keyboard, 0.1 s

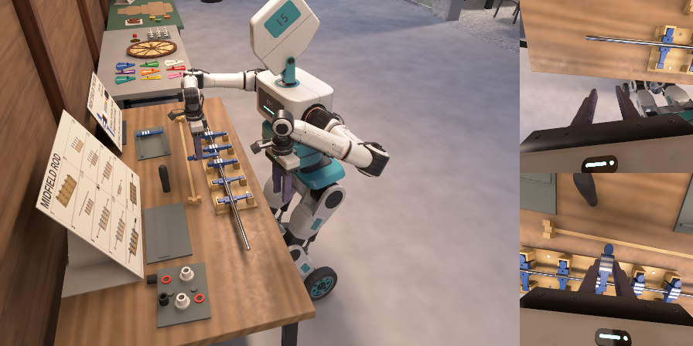R -265 886 1365, 0 100 1, -29 -1 96, 31. L 57 807 1000, 1 100 0, -48 0 88, 44. Base. Camera 994, -1 59 81, 100 2 0

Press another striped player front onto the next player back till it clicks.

R> d17 s17 x31
